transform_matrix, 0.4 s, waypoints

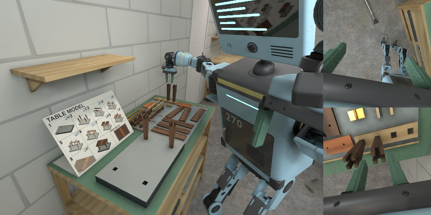R 35 -844 203, 0 0 -100, 63 -78 0, 38. L 400 318 440, 0 0 -100, 0 -100 0, 110. Base. Camera 662 416 621, -37 -83 -43, -92 40 1
right matrix: 0.776 0.630 0.002 0.035 0.630 -0.776 -0.001 -0.844 0.001 0.002 -1.000 0.203; gripper: 0.038
left matrix: 1.000 0.003 -0.001 0.400 0.003 -1.000 -0.004 0.318 -0.001 0.004 -1.000 0.440; gripper: 0.110
base: 0.000 0.000 0.000

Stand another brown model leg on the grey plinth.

right matrix: 0.776 0.630 0.002 0.039 0.630 -0.776 0.000 -0.845 0.001 0.001 -1.000 0.159
left matrix: 1.000 0.003 -0.002 0.400 0.003 -1.000 -0.003 0.318 -0.002 0.003 -1.000 0.440
